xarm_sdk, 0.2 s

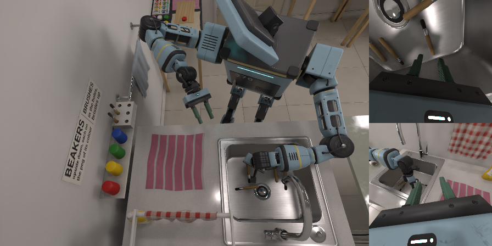R 465 -108 1178, 57 69 -44, 81 -55 18, 45. L 469 156 855, -15 -8 -99, -9 -99 9, 38. Base. Camera 837 79 1975, -35 -29 -89, -46 88 -11
right.set_servo_cartesian([464.8, -108.3, 1178.2, 157.5, -61.7, 75.8])
right.set_gripper_position(350)
left.set_servo_cartesian([468.6, 155.7, 854.7, 174.8, 8.0, -5.9])
left.set_gripper_position(294)
base.move(0.0, 0.0, 0.0)

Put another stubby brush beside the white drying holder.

right.set_servo_cartesian([464.7, -108.1, 1178.3, 157.5, -61.6, 75.8])
left.set_servo_cartesian([463.8, 155.3, 846.9, 175.5, 11.8, 1.5])
